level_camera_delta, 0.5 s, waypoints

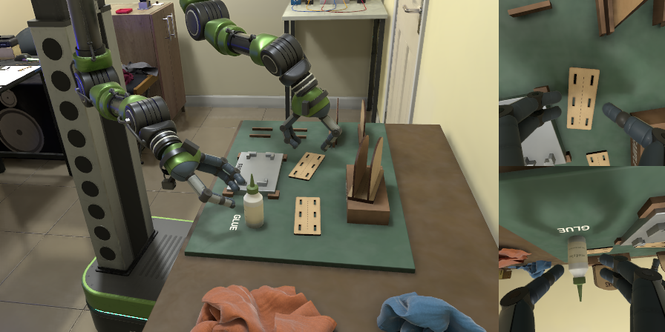R -61 479 749, 81 57 -14, 18 0 98, 52, tips 0 -35 145, 12 34 146, -12 34 146. L 123 504 976, 0 100 0, 90 0 -44, 54, tips 0 36 134, 12 -35 135, -12 -35 135. Base. Camera 561, -3 49 87, 100 5 0

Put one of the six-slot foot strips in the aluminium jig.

R496503491500500500501t500500499i500501500m500501500 L497544493500500500501t500500500i500500500m500500500 B500500500
